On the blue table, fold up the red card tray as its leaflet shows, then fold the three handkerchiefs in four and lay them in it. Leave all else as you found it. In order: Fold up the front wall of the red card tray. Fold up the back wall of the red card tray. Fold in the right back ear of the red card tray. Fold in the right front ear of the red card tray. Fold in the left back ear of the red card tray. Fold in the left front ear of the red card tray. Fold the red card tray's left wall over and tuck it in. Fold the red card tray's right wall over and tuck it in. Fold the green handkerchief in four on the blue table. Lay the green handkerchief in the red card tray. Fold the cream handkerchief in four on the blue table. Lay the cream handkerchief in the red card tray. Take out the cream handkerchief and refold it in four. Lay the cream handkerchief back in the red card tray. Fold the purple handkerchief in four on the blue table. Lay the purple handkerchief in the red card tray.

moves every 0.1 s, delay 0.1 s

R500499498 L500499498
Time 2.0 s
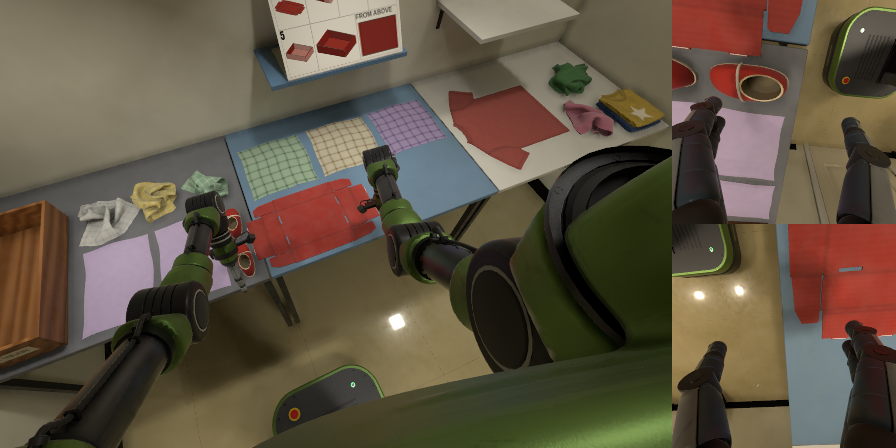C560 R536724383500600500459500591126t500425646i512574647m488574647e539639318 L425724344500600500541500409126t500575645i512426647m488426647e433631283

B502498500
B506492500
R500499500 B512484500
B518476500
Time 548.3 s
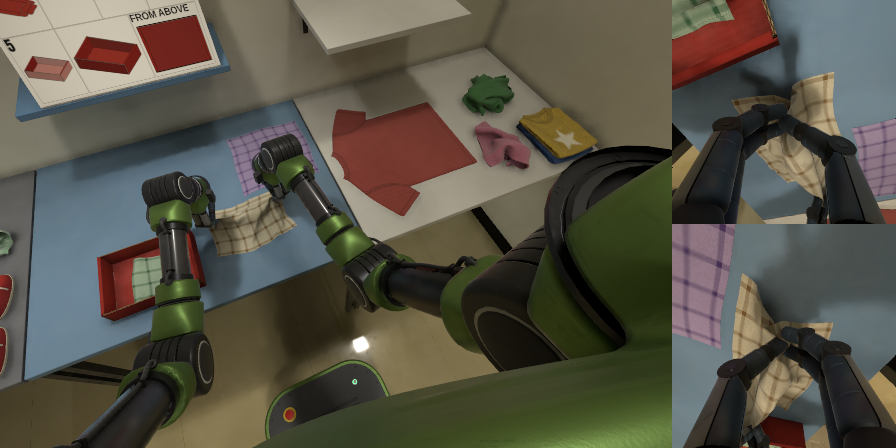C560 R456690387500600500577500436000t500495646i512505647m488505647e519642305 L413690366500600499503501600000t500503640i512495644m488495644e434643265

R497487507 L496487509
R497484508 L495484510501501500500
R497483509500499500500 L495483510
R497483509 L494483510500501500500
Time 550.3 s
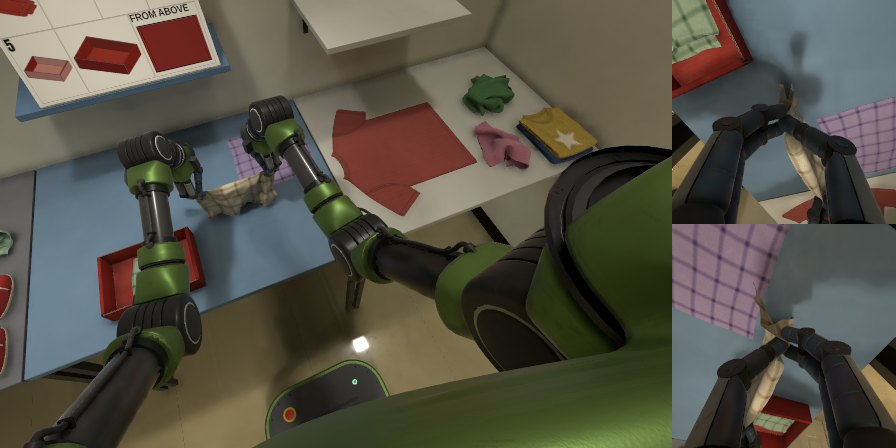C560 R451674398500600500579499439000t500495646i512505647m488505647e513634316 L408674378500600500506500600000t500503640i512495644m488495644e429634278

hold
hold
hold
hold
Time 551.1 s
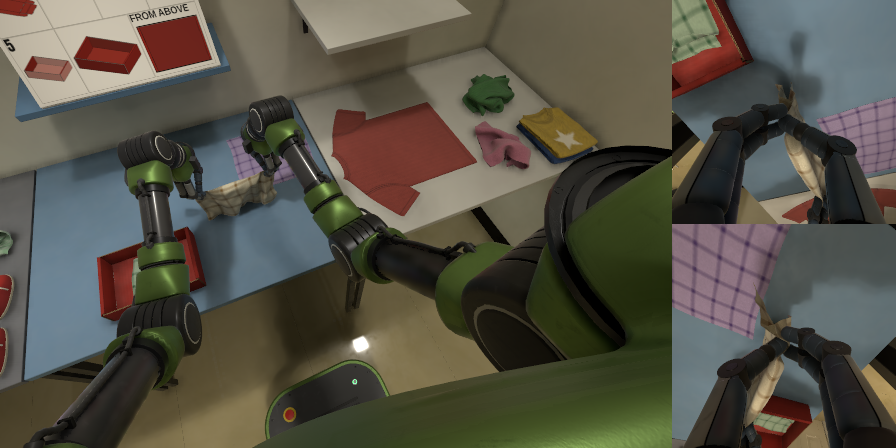C560 R451674398500600500579499439000t500495646i512505647m488505647e513634316 L408674378500600500506500600000t500503640i512495644m488495644e429634278

hold
hold
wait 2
R501498499 L500497499
R501497500 L499496499
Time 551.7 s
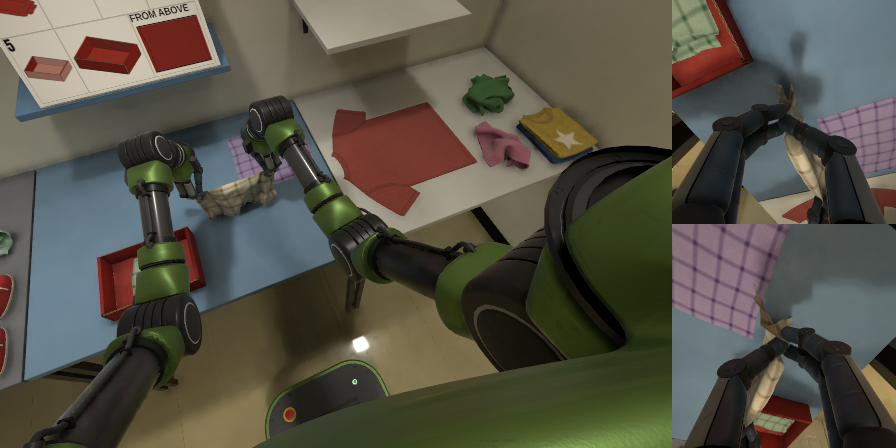C560 R451674398500600500579499439000t500495646i512505647m488505647e513634316 L408674378500600500506500600000t500503640i512495644m488495644e429634278

R502496500 L499495499
R502495501 L498495499
R502495501 L498495500
R502495501 L498496500
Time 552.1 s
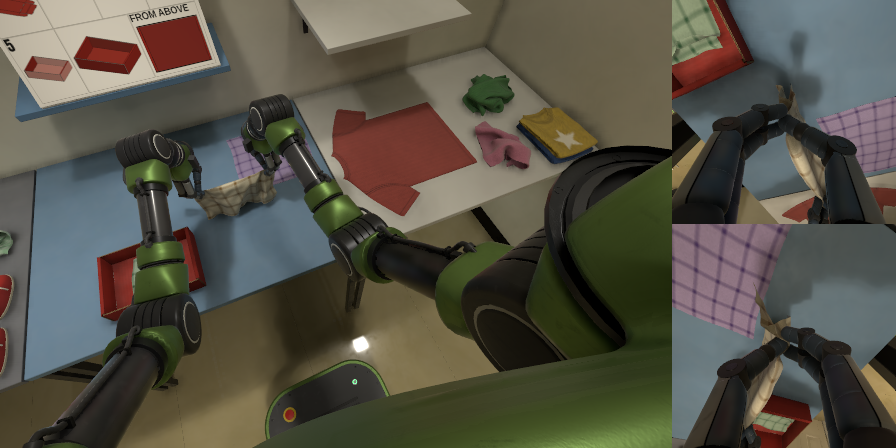C560 R452673398500600500579499439000t500495646i512505647m488505647e513634316 L407673378500600500506500600000t500503640i512495644m488495644e429634278

L499497499
hold
hold
hold
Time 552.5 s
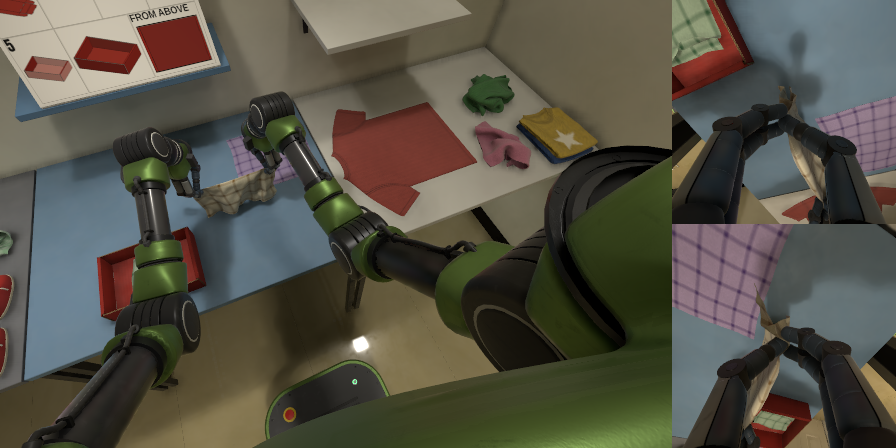C560 R452672399500600500579499439000t500495646i512505647m488505647e513633317 L407672378500600500506500600000t500503640i512495644m488495644e429634279

hold
hold
hold
hold
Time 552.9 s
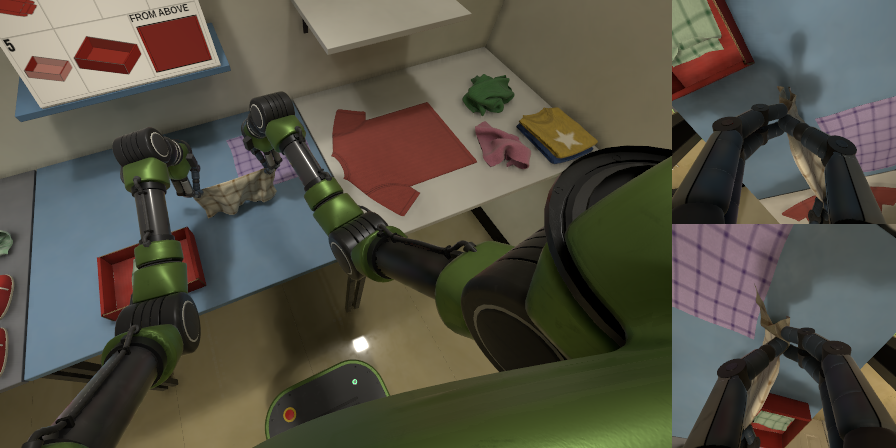C560 R452672399500600500579499439000t500495646i512505647m488505647e513633317 L407672378500600500506500600000t500503640i512495644m488495644e429634279

hold
R501501498 L501501498
R501503496 L502503497
R502506495 L502506495
R503509493 L503509493
R504512492 L504513492
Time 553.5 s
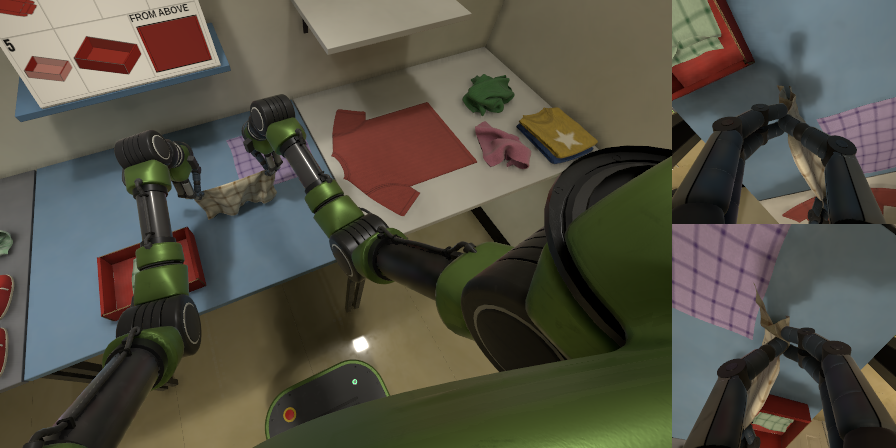C560 R452674397500600500579499439000t500495646i512505647m488505647e513635316 L407674377500600500506500600000t500503640i512495644m488495644e429635277

R505515490 L504515491
R505514490 L505514489
R506513488 L505513488
R507511486500499500500 L506511486
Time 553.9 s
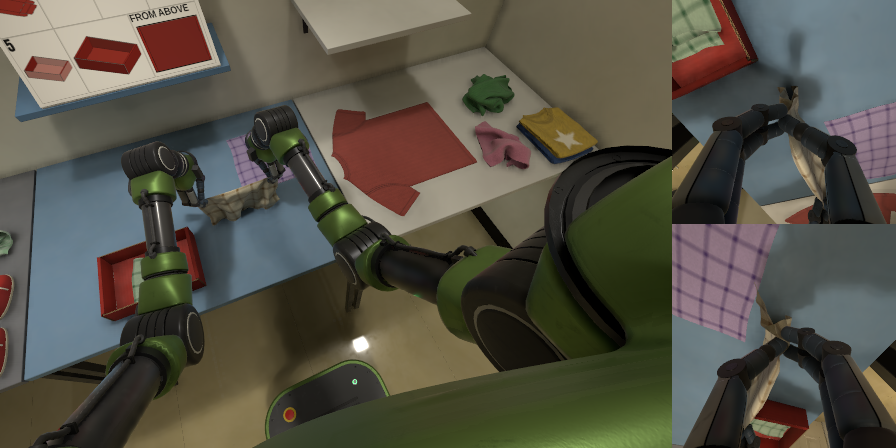C560 R454680394500600500579499439000t500495646i512505647m488505647e515638312 L409680374500600500506500600000t500503640i512495644m488495644e430638274

R507509485 L507509485
R508508484 L507507483
R508506483 L507506483500501500500
R508507482500499500500 L507506483
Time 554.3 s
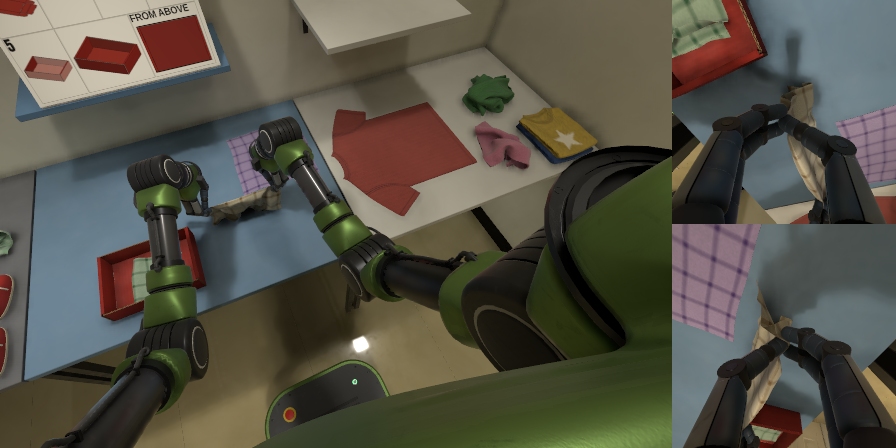C560 R456683390500600500579499439000t500495646i512505647m488505647e517640309 L411682369500600500506500600000t500503640i512495644m488495644e432641270

R508506483 L508507483
R508507483 L508507483
R508507483 L508507483m500513493
R507508484 L507508483500501500500
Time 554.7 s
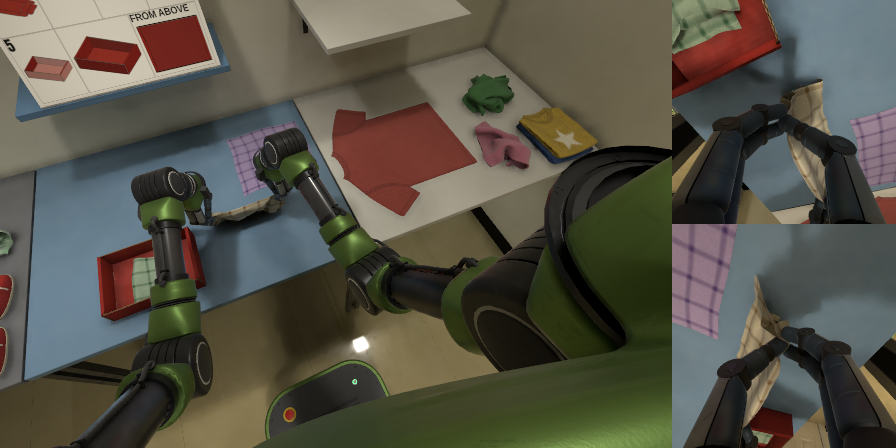C560 R459685383500600500580500440000t500495646i512505647m488505647e521645302 L414685363500600500507500600000t500503640i512495644m488495644e434645263

R507509484 L507509484
R506508486 L506509485
R506508487 L505508487
R505506490 L504506490
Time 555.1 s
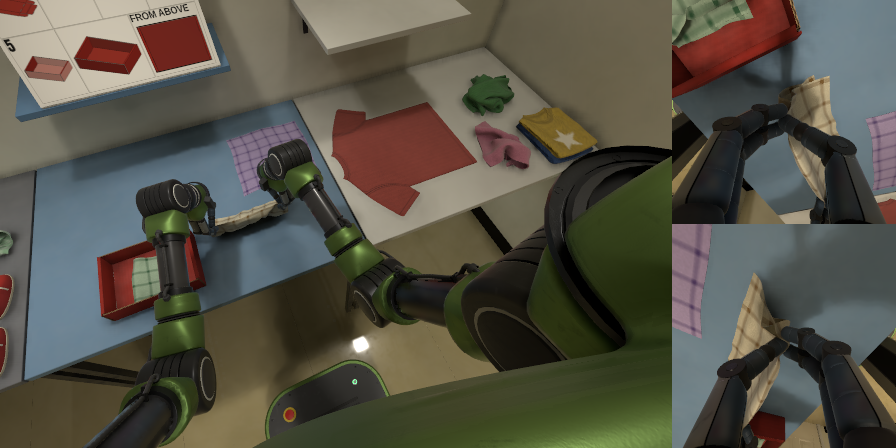C560 R461688379500600500580500440000t500495646i512505647m488505647e523647299 L415688359500600500508500600000t500503640i512495644m488495644e435647259

R504505493 L503504493
R502502496
L501501497
hold
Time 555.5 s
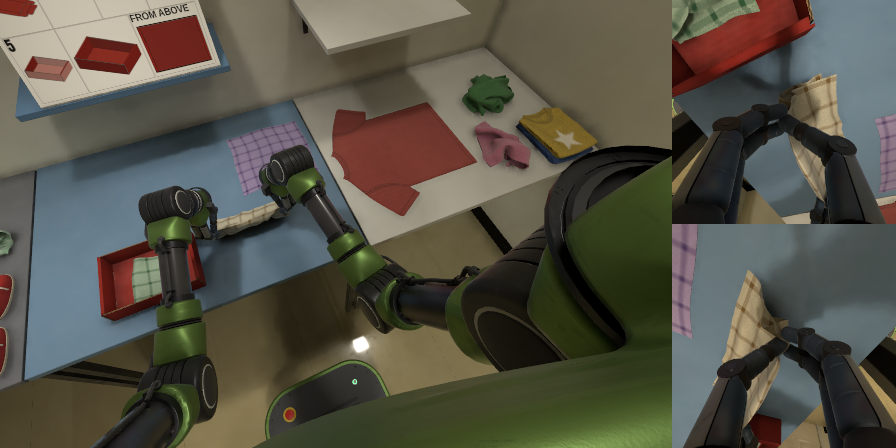C560 R462690377500600500580500440000t500495646i512505647m488505647e525648297 L416690357500600500508500600000t500503640i512495644m488495644e436648256

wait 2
R501501498 L501501498
R502502496 L502502496
R503504493 L503504494
R504506491 L504505491
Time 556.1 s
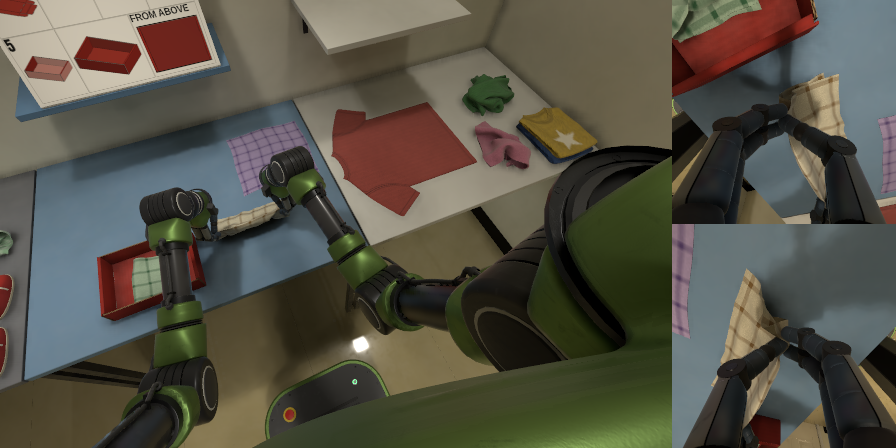C560 R462691376500600500580499440000t500495646i512505647m488505647e526648295 L417691355500600500508500600000t500503640i512495644m488495644e436648255

R505508489 L505507489
R506508488 L505509487
R506509487 L506510487
R507510487 L506510487
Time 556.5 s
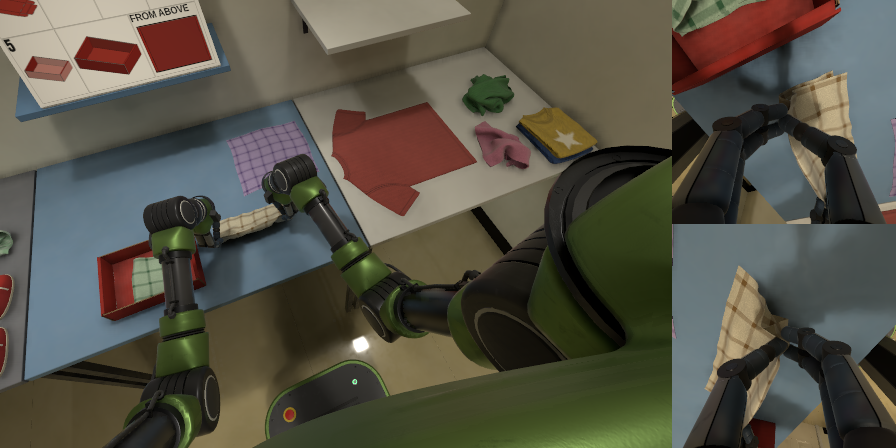C560 R464693373500600500580499440000t500495646i512505647m488505647e527649293 L418693352500600500508500600000t500503640i512495644m488495644e437650252

R506510487 L506510487
R507510487 L506510487
R506510487 L506510487
R506510487 L506510486
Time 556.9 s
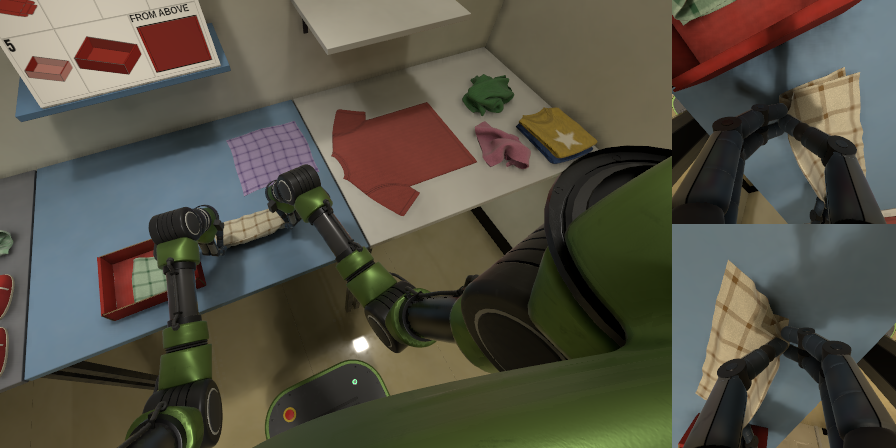C560 R466698368500600500580499440000t500495646i512505647m488505647e531651288 L421698347500600500508500600000t500503640i512495644m488495644e439651246

R506510487 L506510487
R506510486 L506510486
R506509486 L506509486
R506509487 L506509486
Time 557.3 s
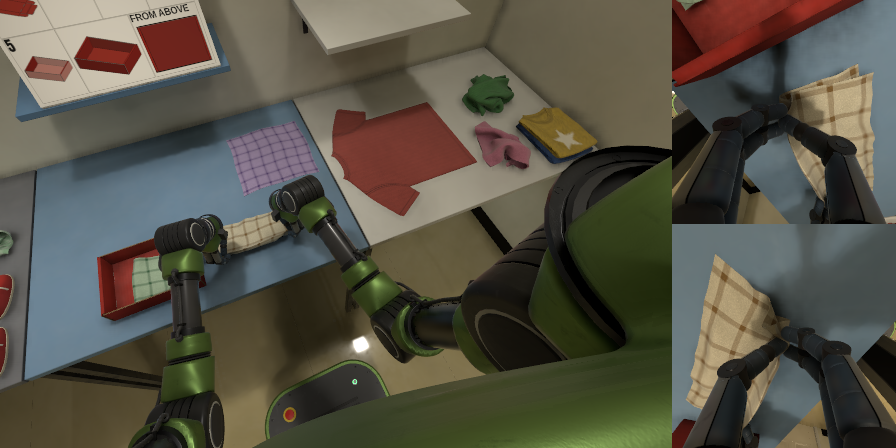C560 R468701363500600500580499440000t500495646i512505647m488505647e533653284 L423701343500600500508500600000t500503640i512495644m488495644e440653241

R506508487 L505508488
R506507489 L505507489
R505505491 L504505491
R503504494 L503504493
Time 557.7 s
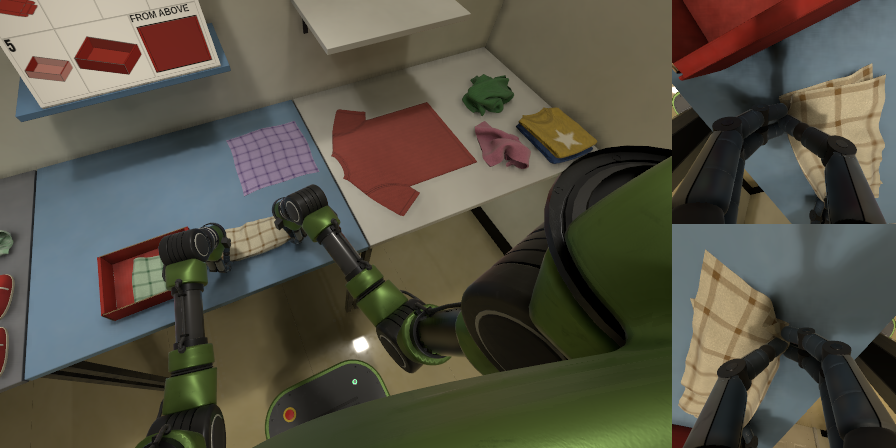C560 R470704360500600500580499440000t500495646i512505647m488505647e536653280 L424704339500600500508500600000t500503640i512495644m488495644e441653238

R502502496
hold
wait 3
R502499498
R504499497t500522487i500485492m500483491
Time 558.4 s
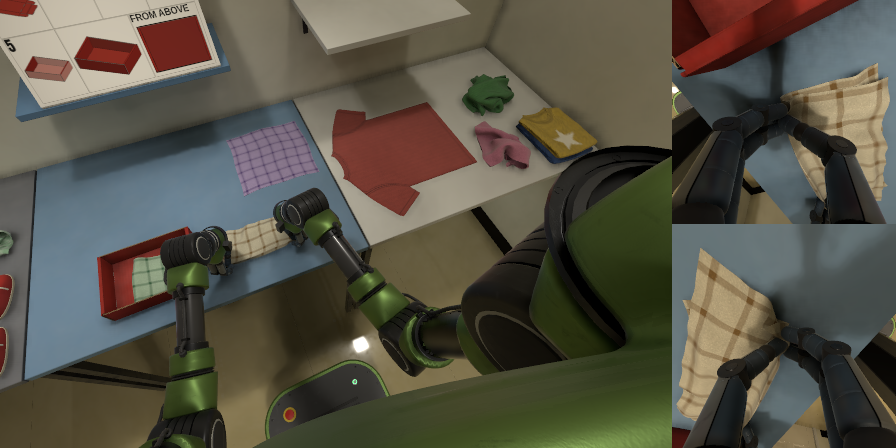C560 R470705359500600500580499440000t500495646i512505647m488505647e536654280 L425705339500600500508500600000t500503640i512495644m488495644e442654237

R505499496t500503495i500500497m500499497
R505499496t500486499i500514500m500514499
R504497497t500482500i500517501m500515500
R503496497t500480501i500518501m500519501
